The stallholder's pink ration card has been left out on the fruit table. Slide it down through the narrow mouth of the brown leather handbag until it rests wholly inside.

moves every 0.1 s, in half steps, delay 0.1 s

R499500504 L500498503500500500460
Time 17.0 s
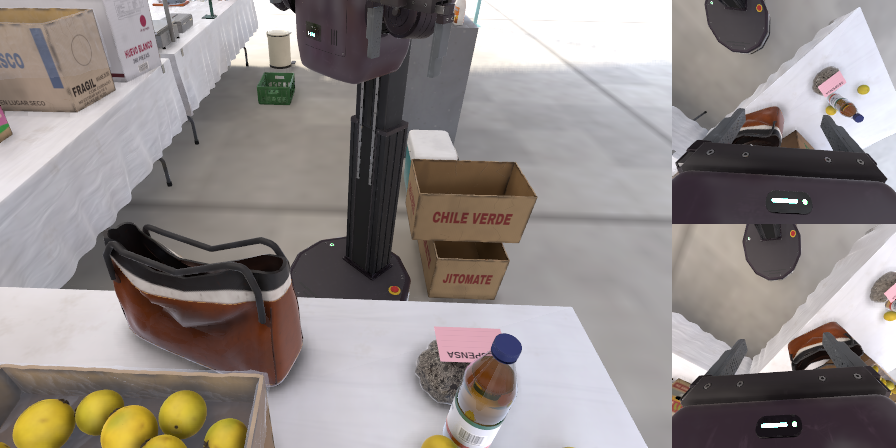C538 R462536476500600500567500426110e456477554 L525548414500600500567500426110e575483472

L507504504497504500460
R502498504 L520514501494512501460
L534526497492522501500
L548538493487528500500
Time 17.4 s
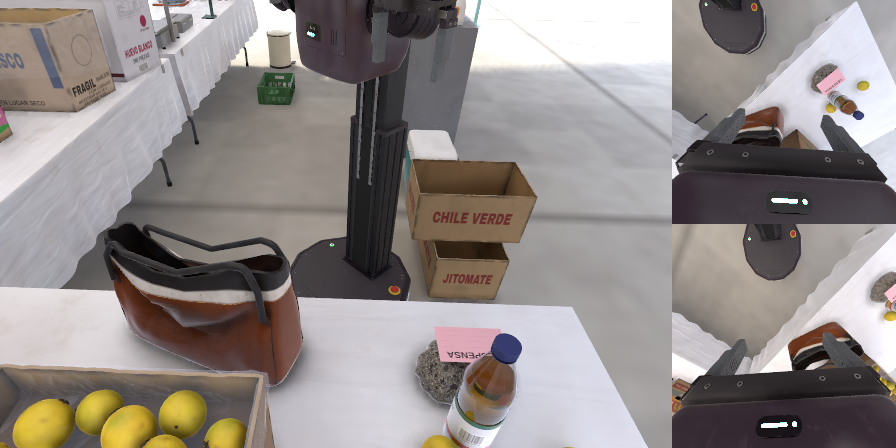C538 R462536476500600500567500426110e456477554 L528551414499600497562498422110e578484472

L555546491484532500460
L555550491484534500460
L553552490484534500460
L551554488483532502466
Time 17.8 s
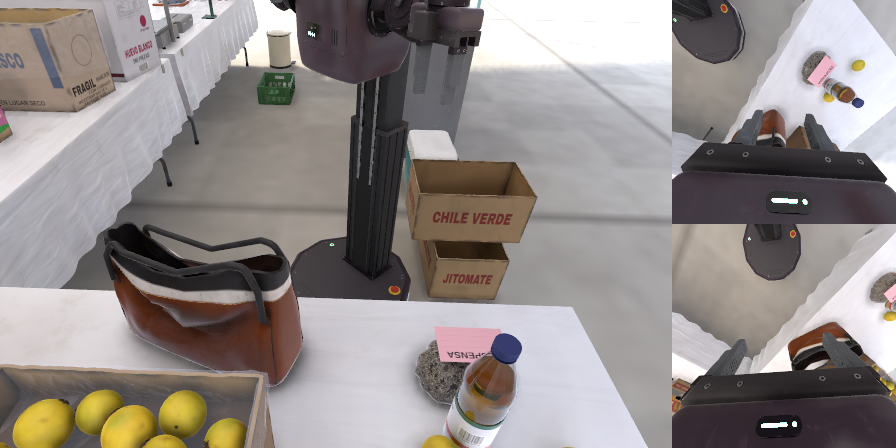C538 R462536476500600500567500426110e456477554 L540562411497599487541489409053e591492476

L550558487482532503500e551542535
L550560487481532505500e554556532
L551562486481532505500e557572529
L550564484481530505500e552578531
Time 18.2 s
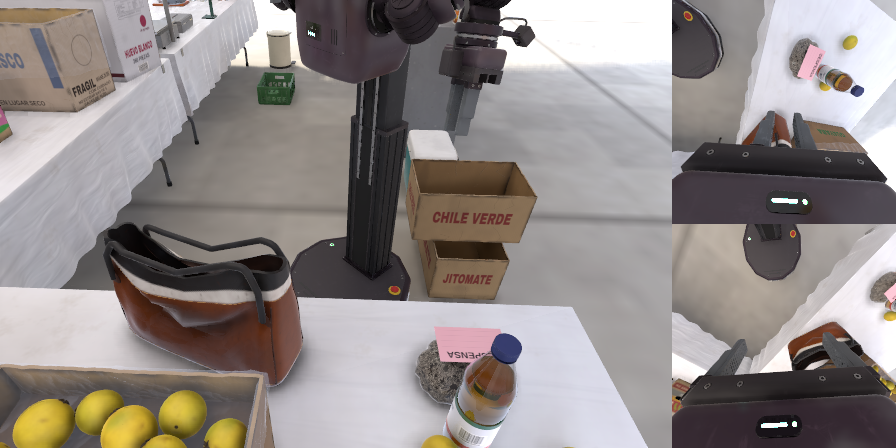C538 R462536476500600500567500426110e456477554 L552577407488596474515476404026e606507485

R500500503 L551568483479528503500e547580534
L549570481478530505500e538570542
L547574482476530506500e524552546
L549578481475528505500
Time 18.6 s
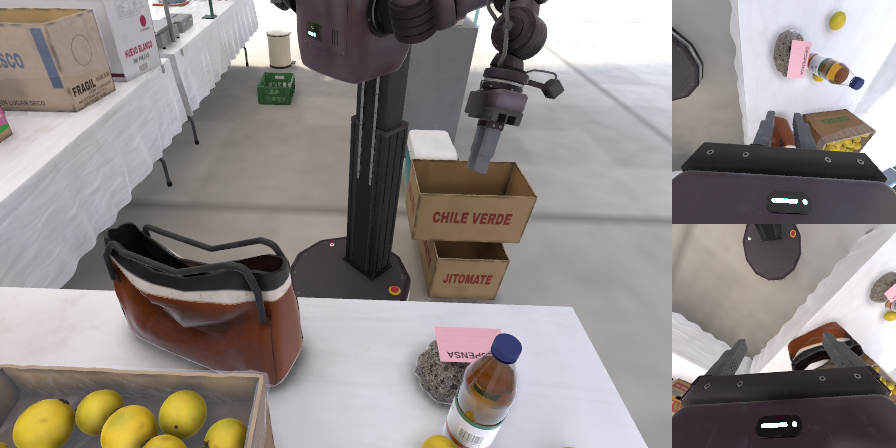C538 R462536476500600500567500426110e456477554 L562591402478591464497463407026e613520491

L548580480475526505500
L548582477474524507500e508526522
L548584477472522505500
L548586477472522505500
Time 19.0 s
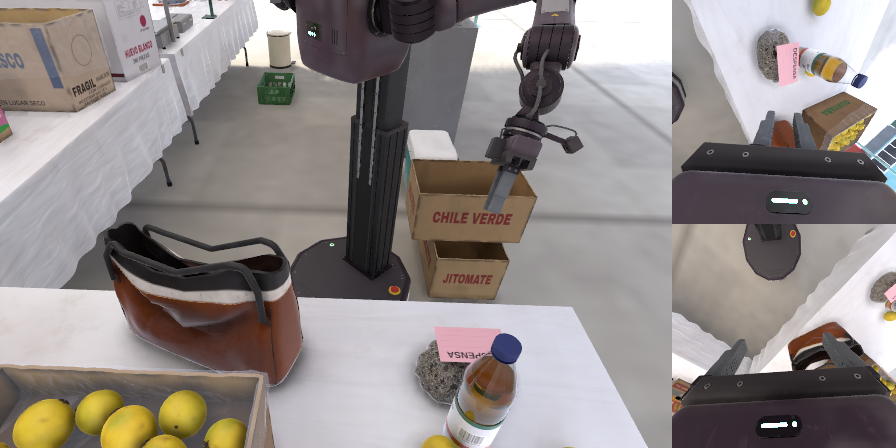C538 R462536476500600500567500426110e456477554 L571609397466581453482445418026e616528499

L545586478471520504500
L542588478471518504500e506544474
L539588478471518504500e504546461
L539588478469516503500
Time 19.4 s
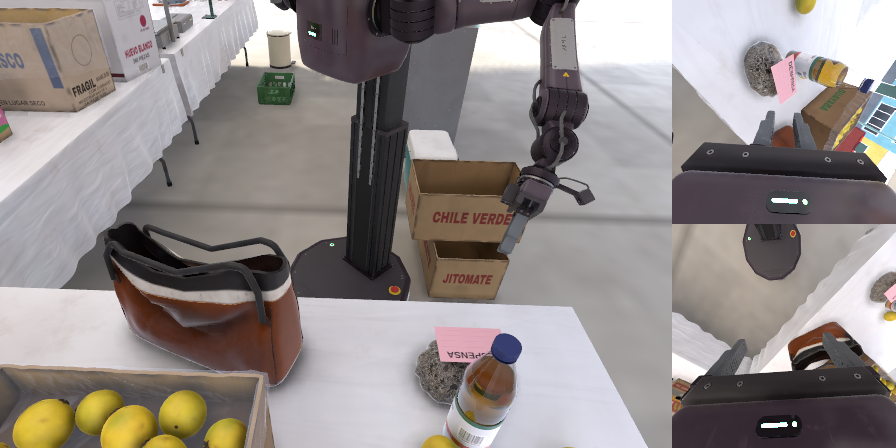C538 R462536476500600500567500426110e456477554 L580629392455569443473429435026e618537496

L535582480470512501500
L527568483476510501500
L520550488482506500500e493564484
L516534493487504500500e493554496
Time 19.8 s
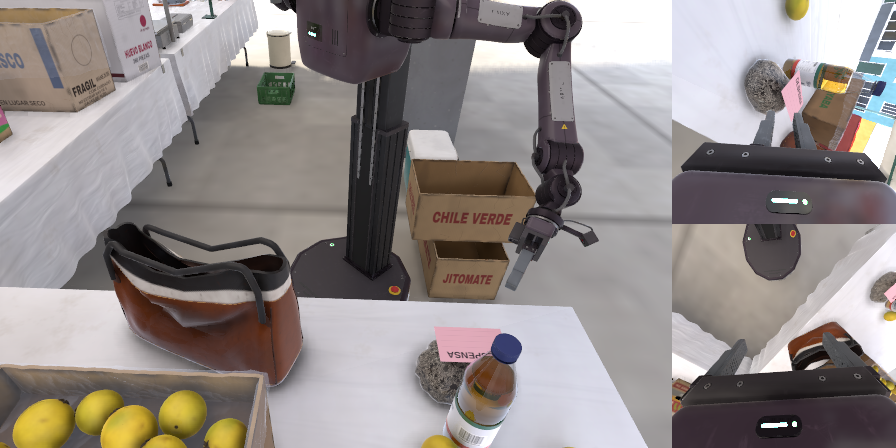C538 R462536476500600500567500426110e456477554 L587648387448555434468417455026e617555489

L510518498493502499500e494534498
L503506503e498510496
hold
hold
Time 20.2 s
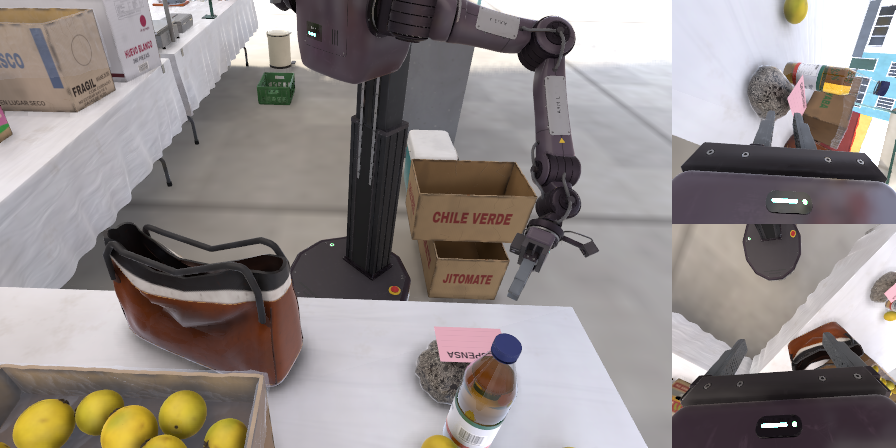C538 R462536476500600500567500426110e456477554 L588651386448553433467415458026e616559489

hold
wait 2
L502496504
hold
hold
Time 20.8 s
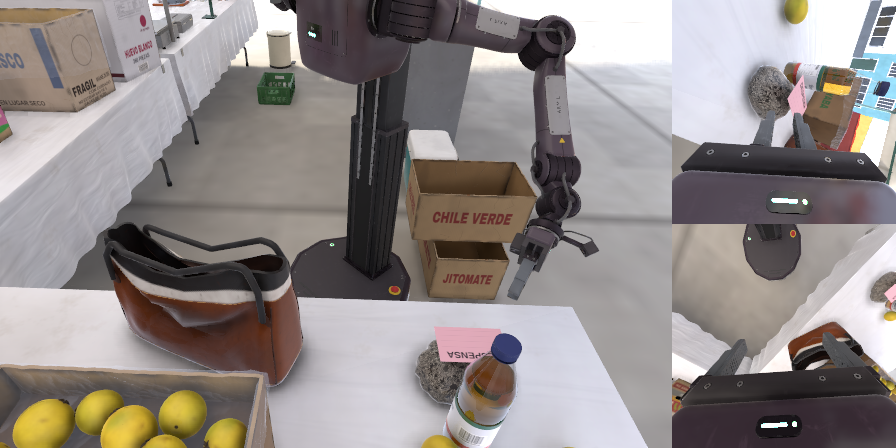C538 R462536476500600500567500426110e456477554 L588650386448553433467415458026e617558489

L500498503497500500500
L498502499493500505500
L497508495489500509500
L495516491483500514500e482576516
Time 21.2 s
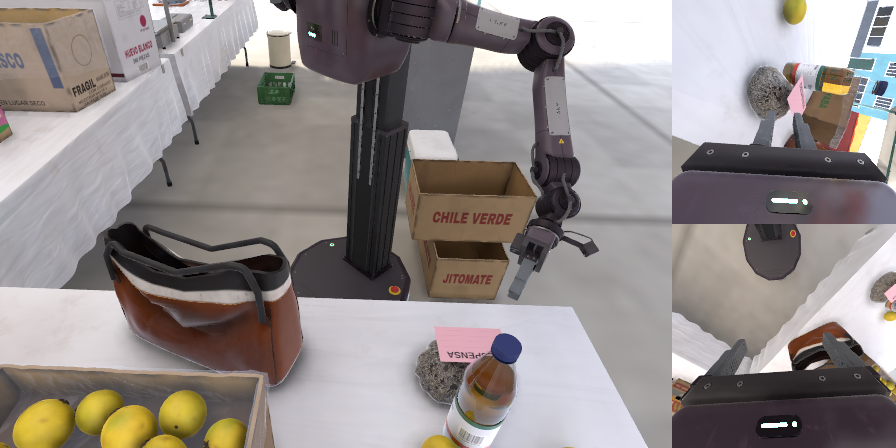C538 R462536476500600500567500426110e456477554 L588651386447551432469414460026e616560489

L492522488475500518500e467606527
L490522487473500519500e456610518
L489520485475500521500e450598500
L489514483475500521500e448584485
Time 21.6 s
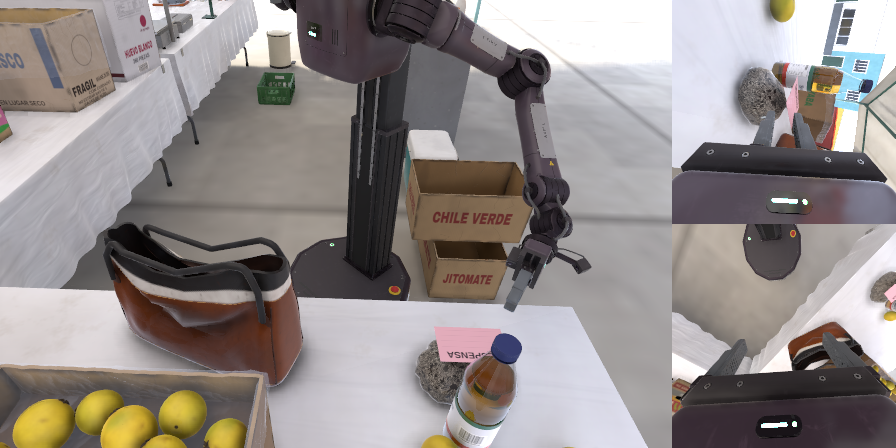C538 R462536476500600500567500426110e456477554 L587655383442532425480405475026e610579493

L487510484473500519500e447572474
L487504481473500519500e444560464
L484500482477500518500e448548456
L478496474485500511500
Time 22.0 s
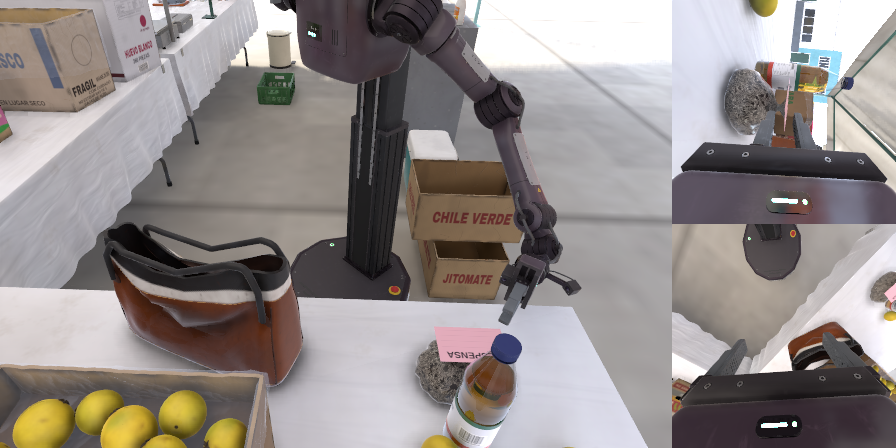C538 R462536476500600500567500426110e456477554 L584658379439507421495400494026e598596489

L473496467
L473496467
L476496472
L481496479
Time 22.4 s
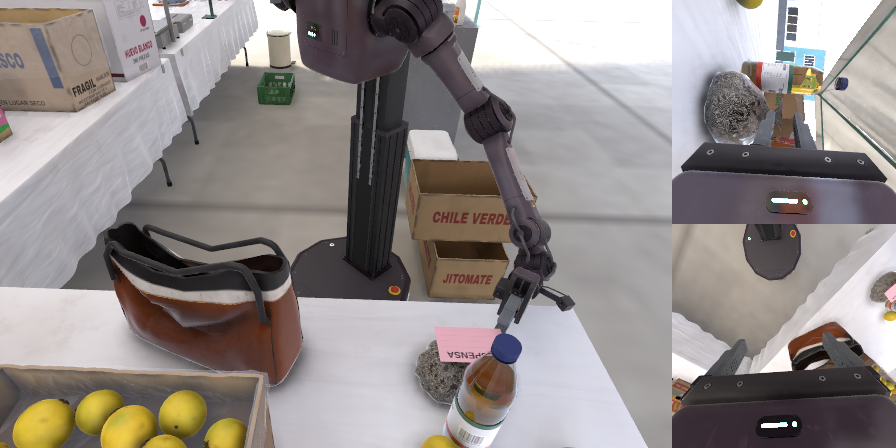C538 R462536476500600500567500426110e456477554 L578658371438499421500400501026e591600480

L486496486
L494498495
hold
hold
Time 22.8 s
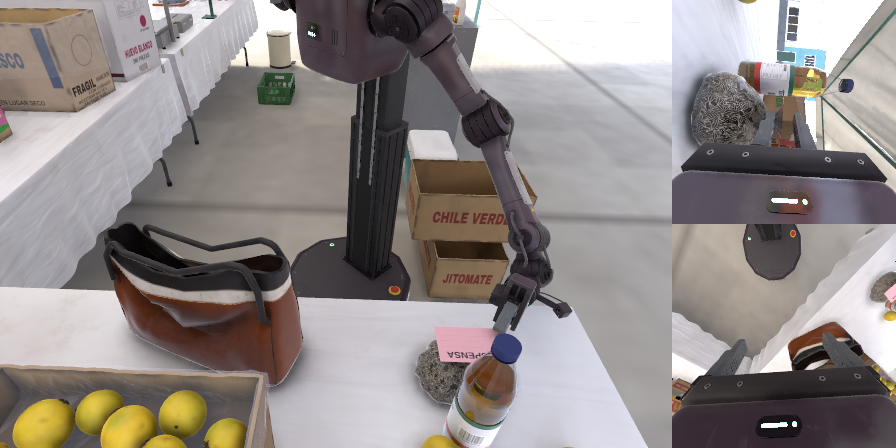C538 R462536476500600500567500426110e456477554 L575658368438499421500400501026e590600478

L499496504500500500474
hold
hold
hold
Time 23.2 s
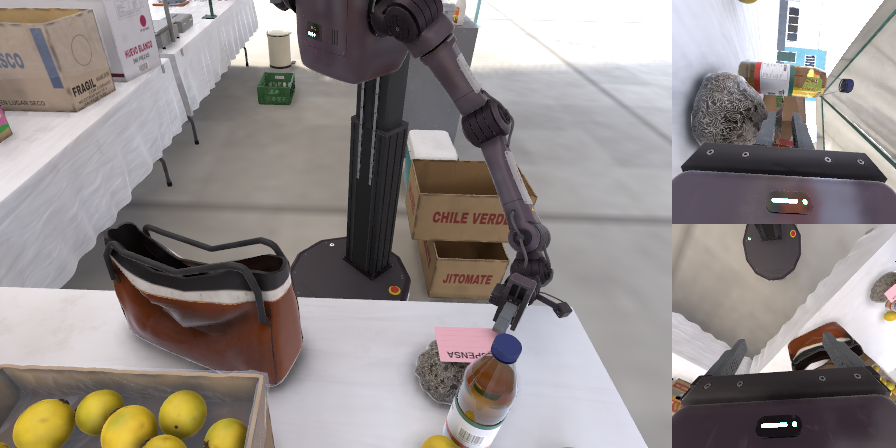C538 R462536476500600500567500426110e456477554 L575658368438500421500400501015e590600478

hold
hold
L500496503
L500484503
L500470503
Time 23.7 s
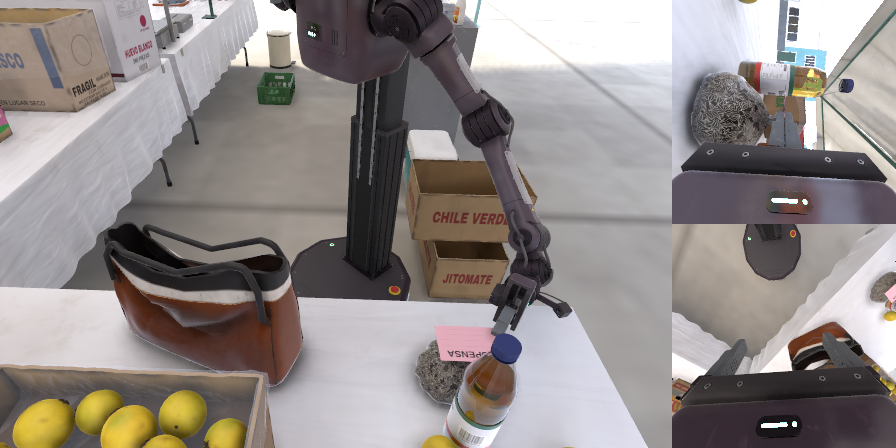C538 R462536476500600500567500426110e456477554 L575658368438500421500400501000e591600479

L507460511
L513456519
L513462519
L508470512e517486520
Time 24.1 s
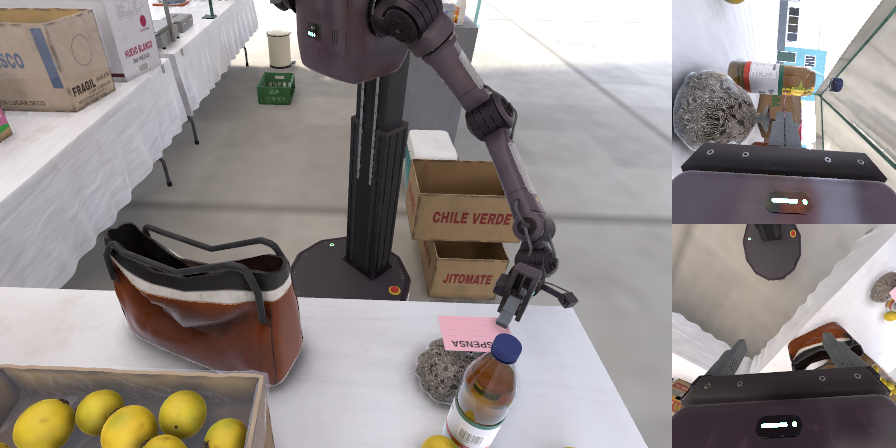C538 R462536476500600500567500426110e456477554 L577651369438500421500400500000e595599485

L502482507e514488509
hold
hold
hold
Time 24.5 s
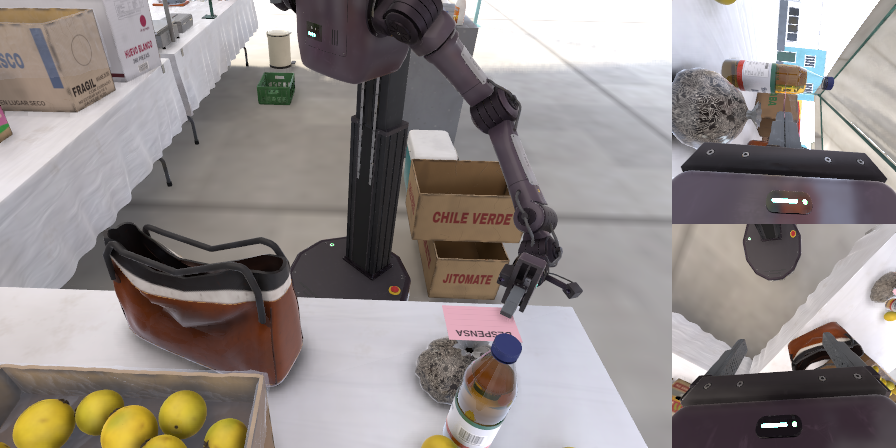C538 R462536476500600500567500426110e456477554 L578647371438500421500400500000e597597488

L494476508497506497500
L485450511492514494500
L470428517489520488500
L456416521486526486500
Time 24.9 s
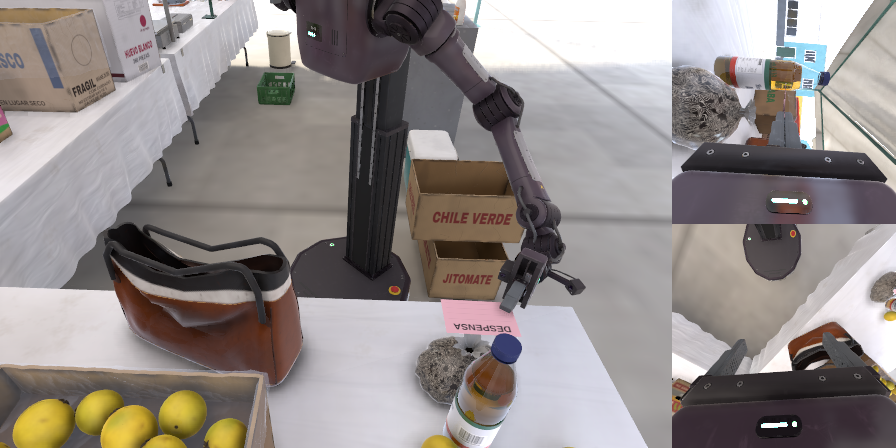C538 R462536476500600500567500426110e456477554 L576642371435499424498400503000e600594489

L444416523484530484500
L437420523483530483500
L430426525483528483500
L427430525483528483500
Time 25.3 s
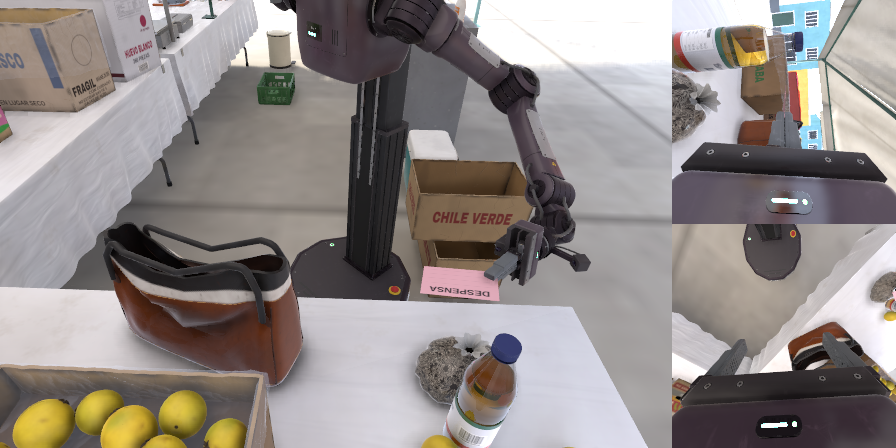C538 R462536476500600500567500426110e456477554 L565624376420501439487402516000e608583490

L423436527480528483500
L419440526480528483500
L417444524482526485500
L414448525483526483500
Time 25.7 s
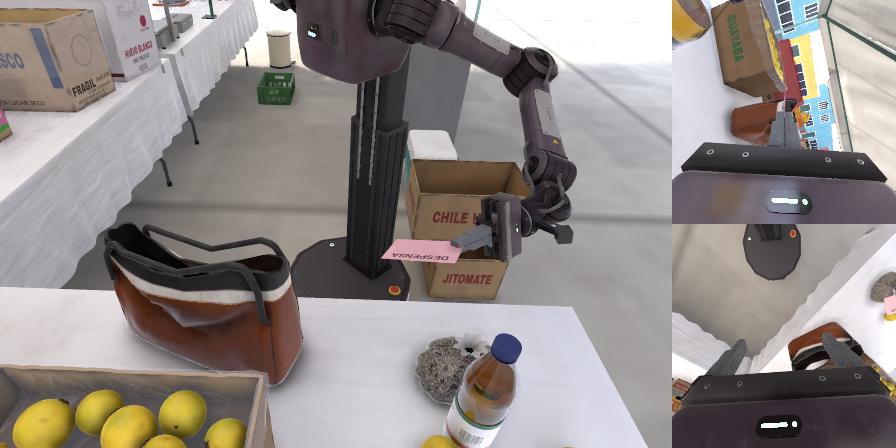C538 R462536476500600500567500426110e456477554 L548611380410505457479408532000e612573486

L414454525481526482500
L411456525480526483500e497466453
L413460523480526483500e493470450
L413462523481526482500e490466447
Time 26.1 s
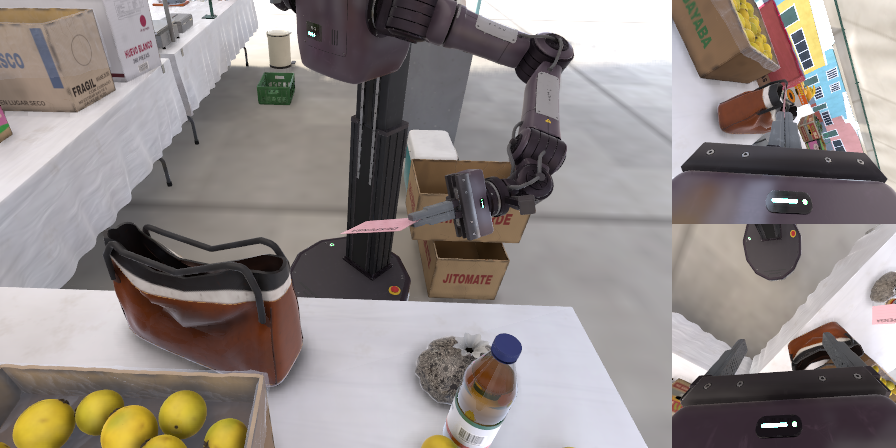C538 R462536476500600500567500426110e456477554 L526599385404514476476418551000e613562476

L411466522480526480500e485464440
L412468521480526480500e479466438
L415472520481526482500e473472436
L416474519481524482500
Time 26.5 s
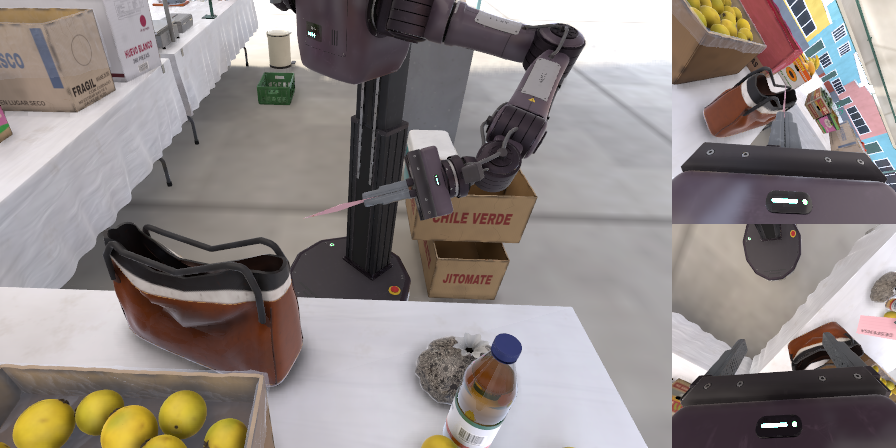C538 R462536476500600500567500426110e456477554 L506593389404526493476430567000e609555463

L416476519480524480500
L418478517480524480500
L419482516480524480500
L420484514480524480500
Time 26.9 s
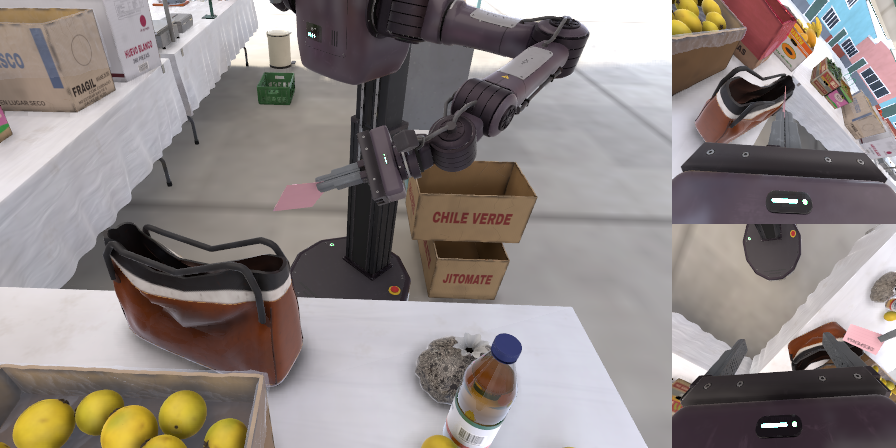C538 R462536476500600500567500426110e456477554 L490589392407538504480443579000e602550452

L423486514480524480500
L427486512480524480500
L429488511480524480500e423470443
L430490509480522480500
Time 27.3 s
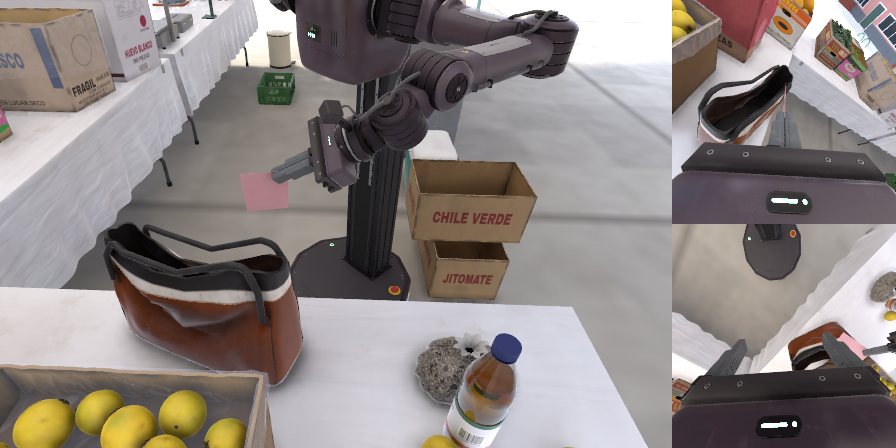C538 R462536476500600500567500426110e456477554 L473586394416552514489458590000e588546438

L431492508480522480500
L433496509481524479500
L437496507481524479500
L438496506481522479500
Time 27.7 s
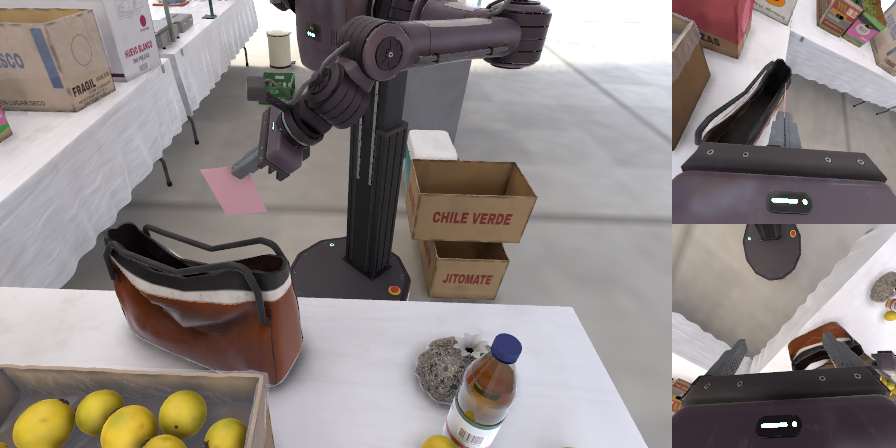C538 R462536476500600500567500426110e456477554 L456585395430569520502474597000e564536427

L442500504480522478500
L443498502478524479500
L446502502480524480500
L448504500481522479500
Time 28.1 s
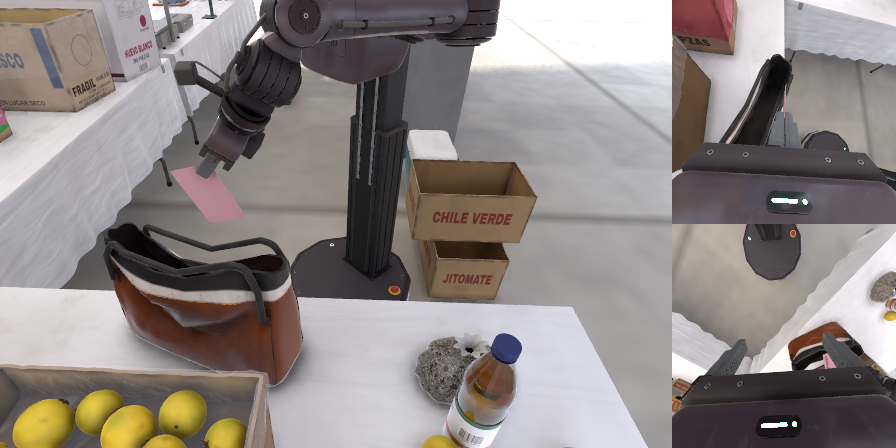C538 R462536476500600500567500426110e456477554 L443585395446582520517487598000e541527425

L452506499481522479500
L454504498481522479500
L463504498483518480500
L470502498486516486500
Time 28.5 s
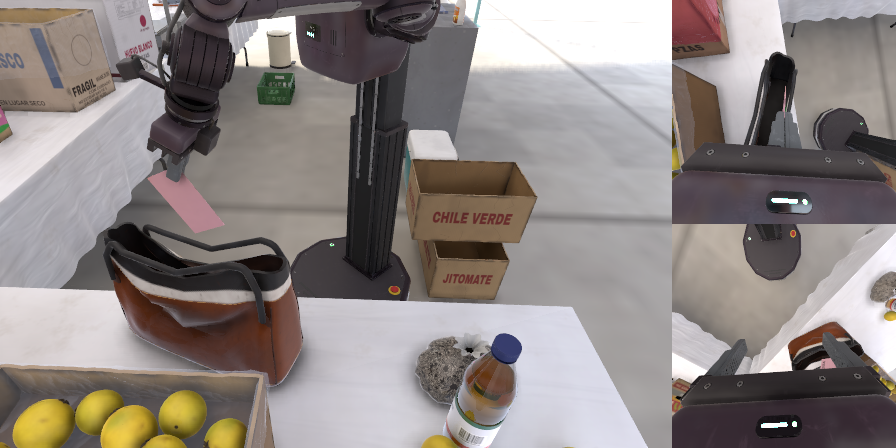C538 R462536476500600500567500426110e456477554 L433587394461591517530495595000e521521430

L482502500491512489500
L490502499492508494500
L496500502495504496500
hold
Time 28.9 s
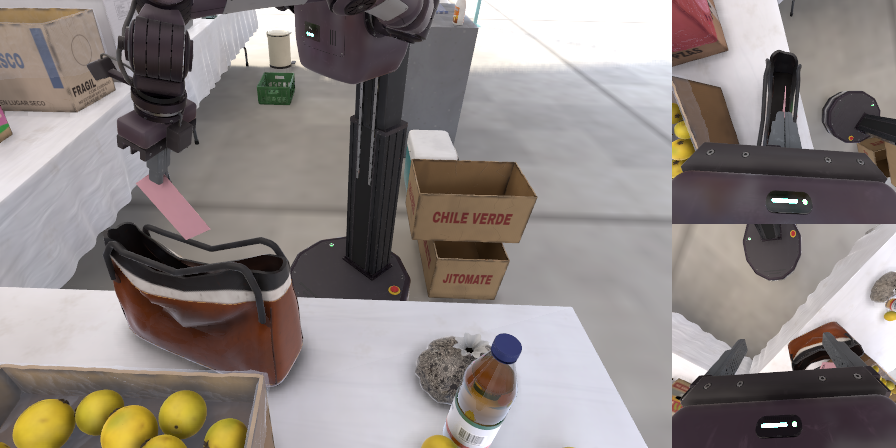C538 R462536476500600500567500426110e456477554 L428587392471595513540500592000e504521439

hold
hold
hold
hold
L504500508
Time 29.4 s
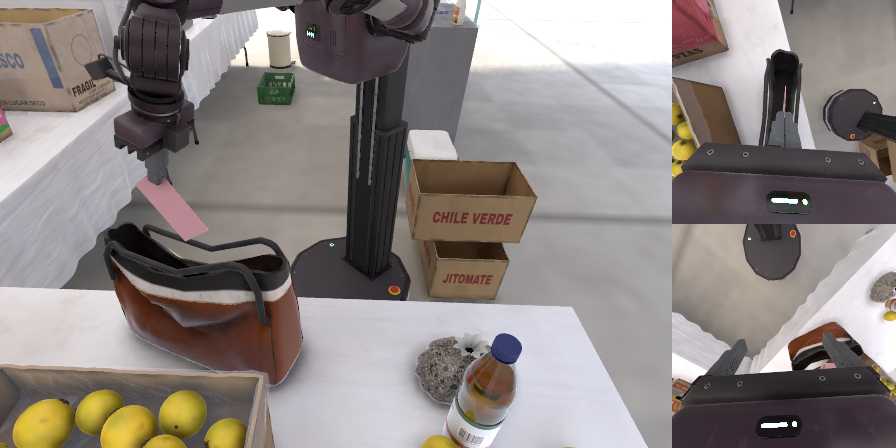C538 R462536476500600500567500426110e456477554 L427587393471595512540500592000e504521439

hold
hold
L503498505
hold
hold
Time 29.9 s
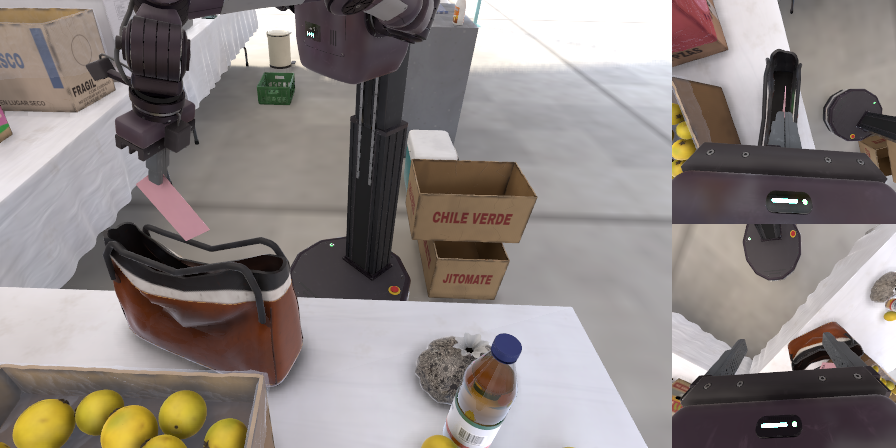C538 R462536476500600500567500426110e456477554 L428587393471595512540500592000e505521438

L498516506
L495534506
L492556506
L488570505
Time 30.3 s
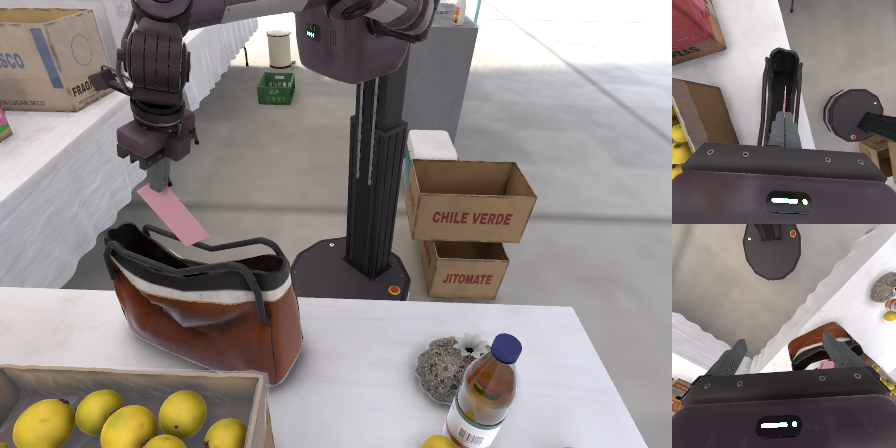C538 R462536476500600500567500426110e456477554 L427593393472595512539500592000e504522438

L488578508
L489576509
L489576509
L489576509
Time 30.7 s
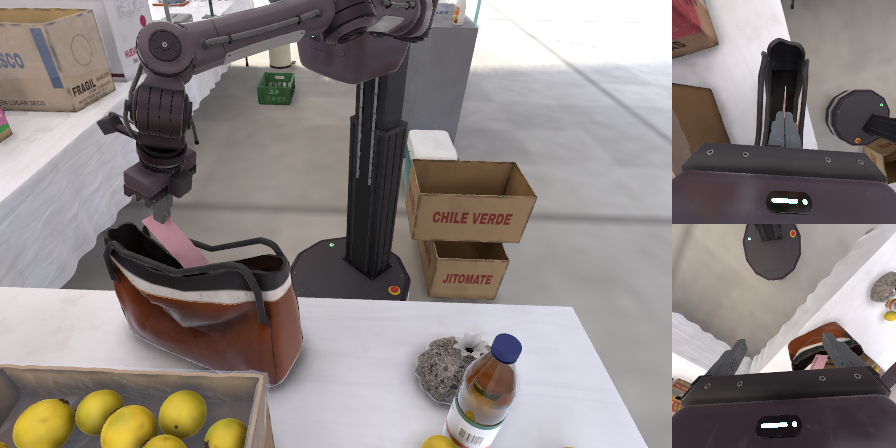C538 R462536476500600500567500426110e456477554 L424610394472595513540499592000e503531436

L489576509
L489574509
L492564509
L494554508
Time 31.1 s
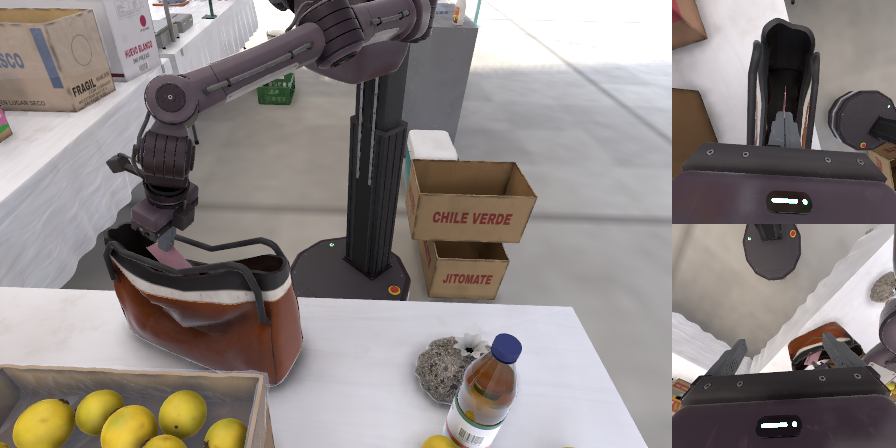C538 R462536476500600500567500426110e456477554 L421629395472595513540499592000e498544438

L496544507
L498534509
L499524507
L501516506
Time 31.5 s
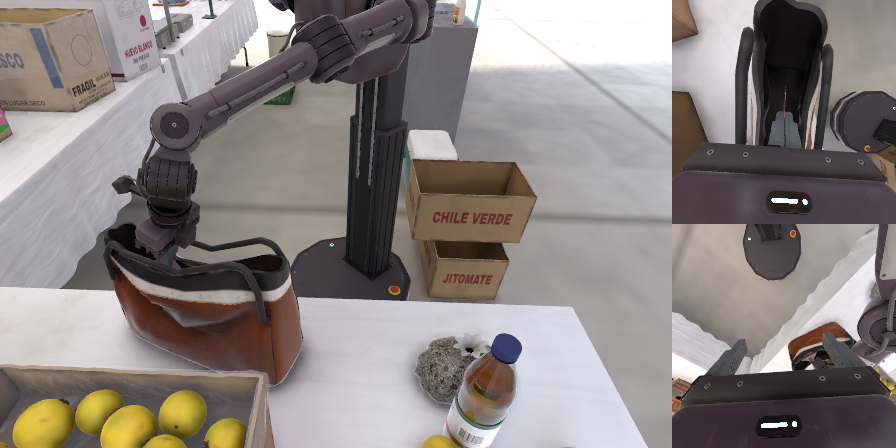C538 R462536476500600500567500426110e456477554 L420637395472595513540500592000e495550441

hold
L503500505
hold
hold
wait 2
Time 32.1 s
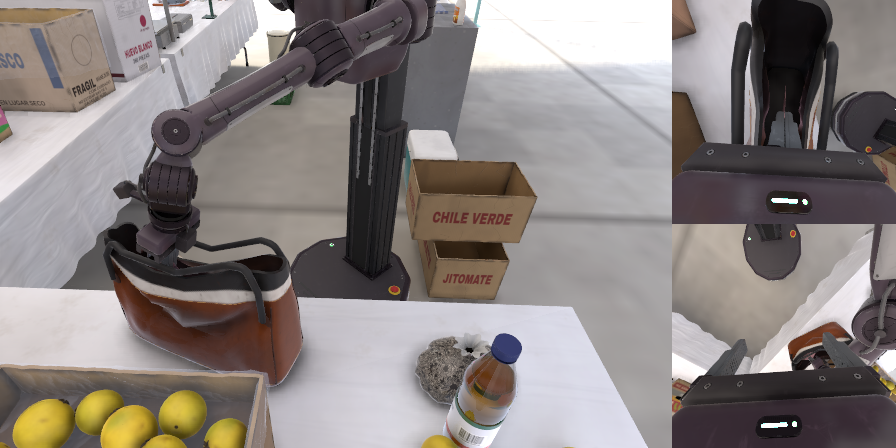C538 R462536476500600500567500426110e456477554 L419638395472595513540500592000e494551441

L506496505
hold
hold
hold
L503496505500498500514
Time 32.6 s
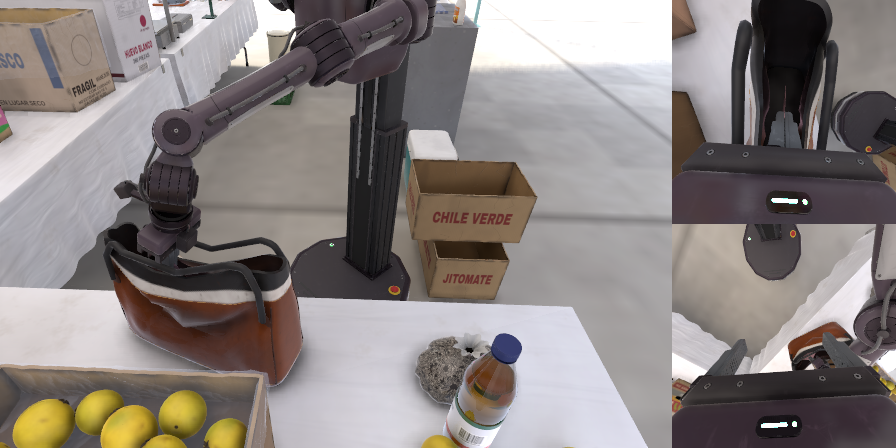C538 R462536476500600500567500426110e456477554 L420638395472595512540500592000e495551441

hold
hold
hold
hold
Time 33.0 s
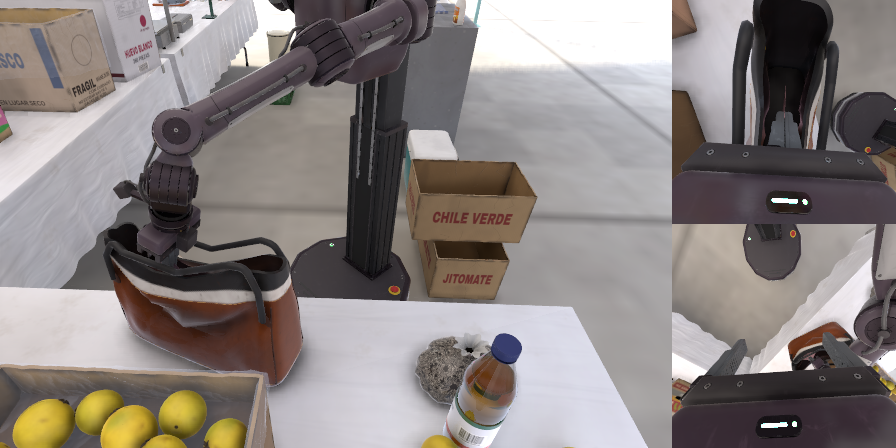C538 R462536476500600500567500426110e456477554 L419638395471595512539500592004e495551441

hold
L503496505
L505482507
L509464505
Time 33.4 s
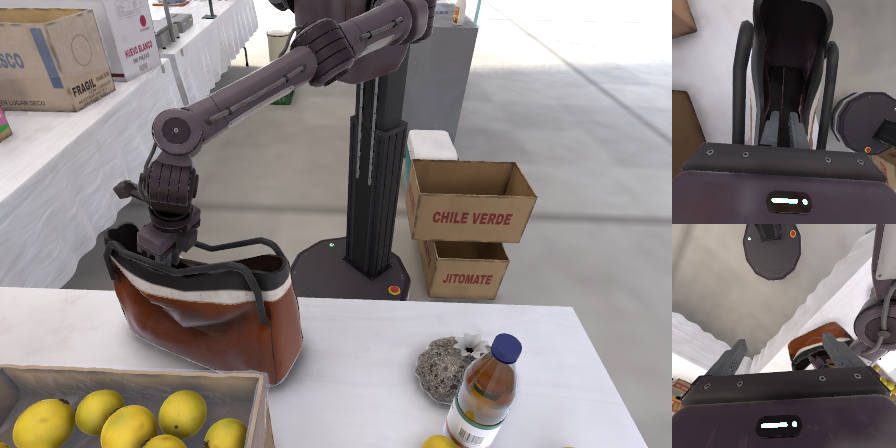C538 R462536476500600500567500426110e456477554 L420638395472595512539500592014e495551441

L514440502
L520422501498500499540
L522410502500500500540
L523412504500500500540
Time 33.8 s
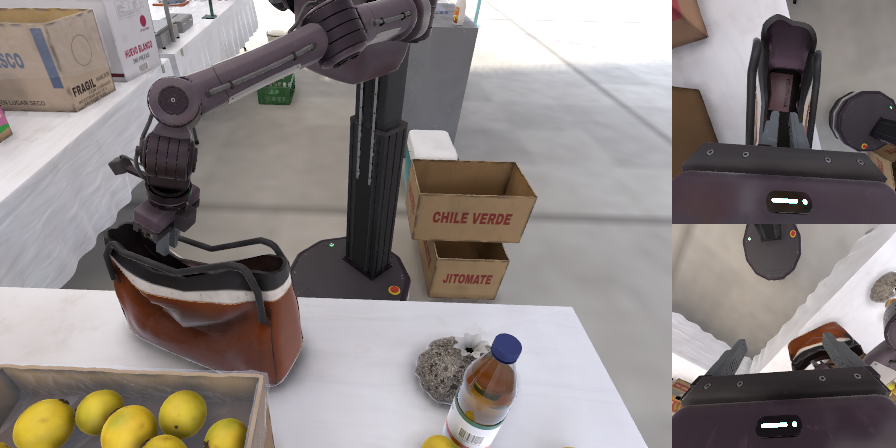C538 R462536476500600500567500426110e456477554 L422624395471595512539500592014e500541437

L520412504500500500540
L516416506500500500530
L510430506
L506450505
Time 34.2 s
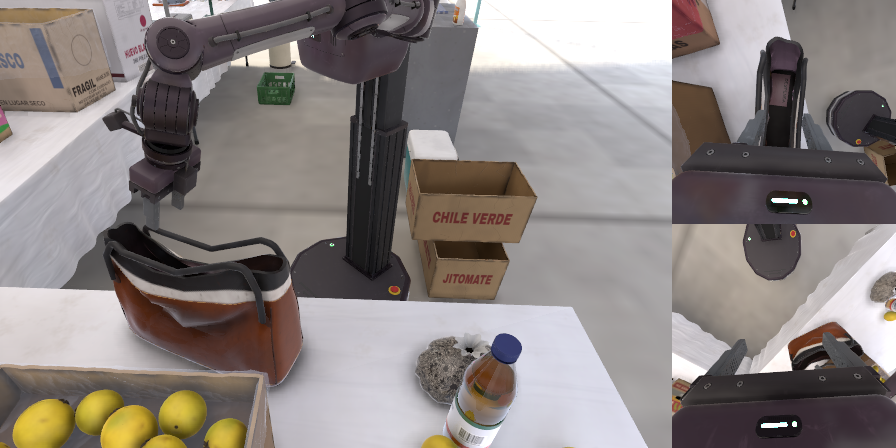C538 R462536476500600500567500426110e456477554 L426605395471595511539501592054e507529434

L502474504
L502490504
hold
hold
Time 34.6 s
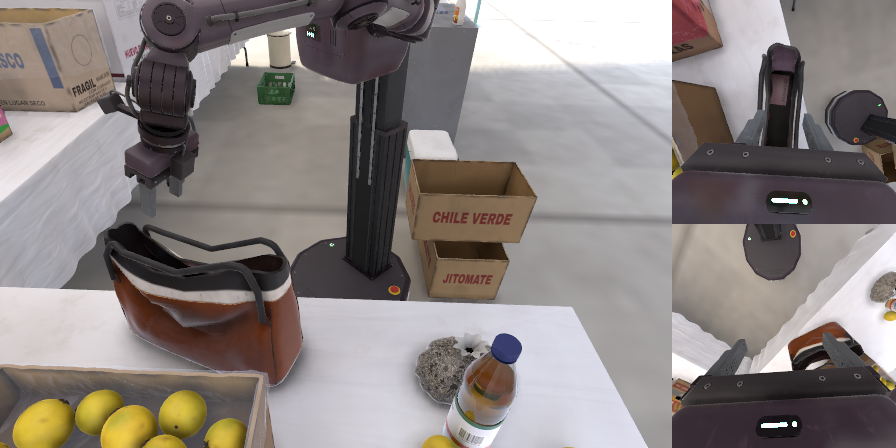C538 R462536476500600500567500426110e456477554 L426600395471595512539500592055e507526435

hold
hold
hold
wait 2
L500500503
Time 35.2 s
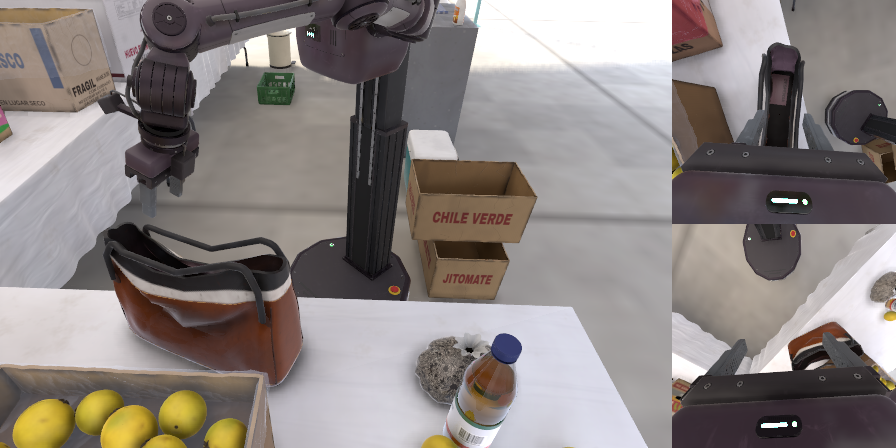C538 R462536476500600500567500426110e456477554 L426600395471595512539500592055e507526435

L497500503
hold
hold
hold
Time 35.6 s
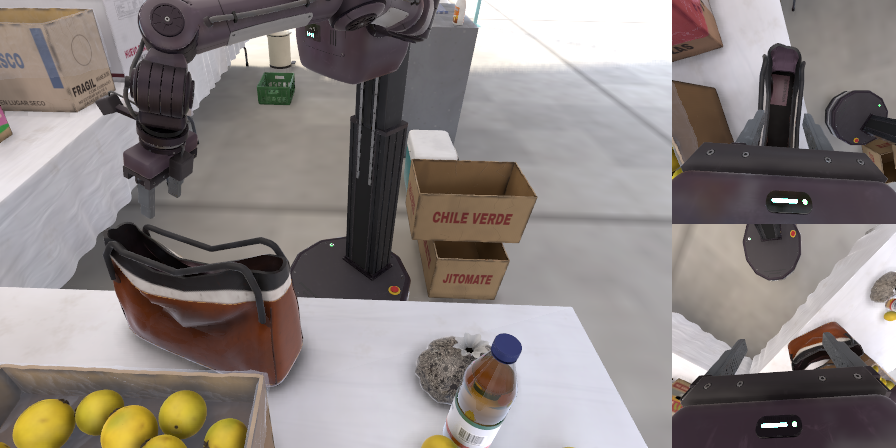C538 R462536476500600500567500426110e456477554 L425600394471595512539500592055e506526435

hold
hold
hold
hold
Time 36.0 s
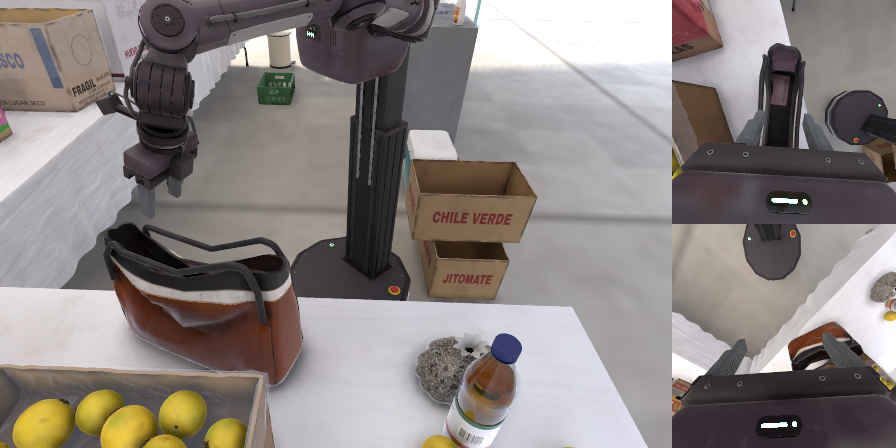C538 R462536476500600500567500426110e456477554 L426600394471595512539500592055e506526435

hold
hold
hold
hold
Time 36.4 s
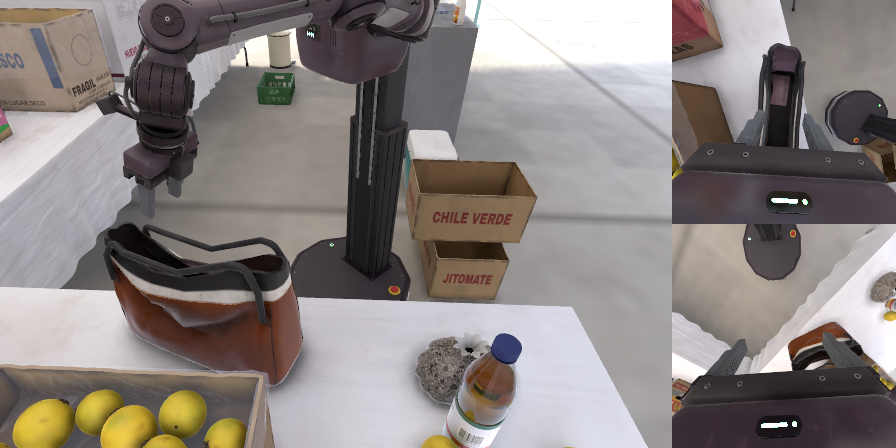C538 R462536476500600500567500426110e456477554 L426600394471595512539500592055e506526435

done
